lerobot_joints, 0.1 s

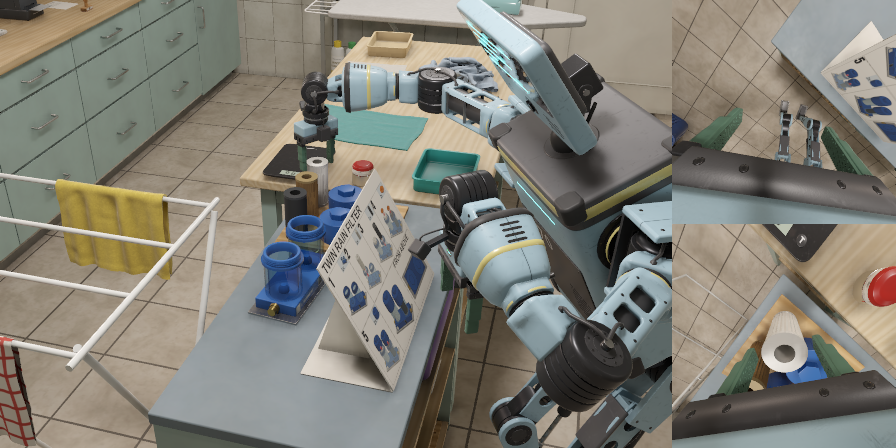R joints 122 77 -99 62 -87 88 -129, 457 -676 933, 1 1 -100, -91 -40 -1, 76. L joints 118 46 -63 124 107 -112 81, 383 199 1082, 0 0 -100, 0 -100 0, 110. Torso joints 412. Base. Camera 802 1201 1876, -18 -84 -51, -98 21 -1
{"right_j1.pos": 121.8, "right_j2.pos": 76.7, "right_j3.pos": -98.5, "right_j4.pos": 61.7, "right_j5.pos": -86.7, "right_j6.pos": 87.9, "right_j7.pos": -129.0, "right_grip.pos": 69, "left_j1.pos": 117.7, "left_j2.pos": 46.0, "left_j3.pos": -63.2, "left_j4.pos": 123.6, "left_j5.pos": 107.3, "left_j6.pos": -112.2, "left_j7.pos": 81.3, "left_grip.pos": 100, "t1.pos": 412.2, "forward.pos": 0.0, "left.pos": 0.0, "turn_left.pos": 0.0}

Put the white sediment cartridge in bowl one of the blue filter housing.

{"right_j1.pos": 121.8, "right_j2.pos": 76.7, "right_j3.pos": -98.5, "right_j4.pos": 61.7, "right_j5.pos": -86.7, "right_j6.pos": 87.9, "right_j7.pos": -129.0, "right_grip.pos": 39, "left_j1.pos": 117.7, "left_j2.pos": 46.0, "left_j3.pos": -63.2, "left_j4.pos": 123.6, "left_j5.pos": 107.3, "left_j6.pos": -112.2, "left_j7.pos": 81.3, "left_grip.pos": 100, "t1.pos": 412.2, "forward.pos": 0.0, "left.pos": -0.1, "turn_left.pos": 0.0}
